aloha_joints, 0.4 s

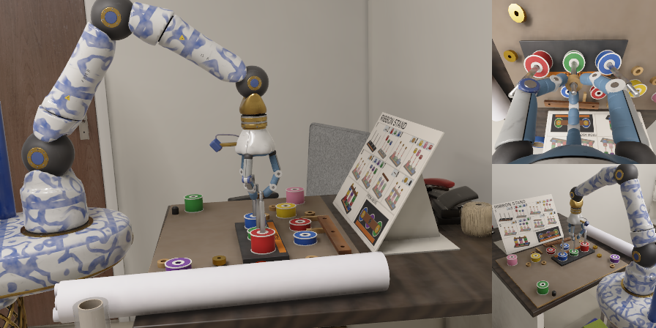R joints 26 26 11 99 -6 55 -57, 503 -137 135, 0 0 -100, 72 70 0, 23, tips 0 -20 146, 17 10 146, -17 9 146. Torso joints 528. Base. Camera 68 -1286 449, 33 92 -20, 94 -35 -5
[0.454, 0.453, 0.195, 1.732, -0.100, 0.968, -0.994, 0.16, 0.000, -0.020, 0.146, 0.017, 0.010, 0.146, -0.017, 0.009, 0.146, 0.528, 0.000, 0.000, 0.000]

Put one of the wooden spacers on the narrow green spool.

[0.443, 0.537, 0.181, 1.786, -0.121, 0.831, -0.978, 0.05, 0.000, -0.014, 0.144, 0.009, 0.005, 0.142, -0.009, 0.004, 0.142, 0.528, 0.000, 0.000, 0.000]
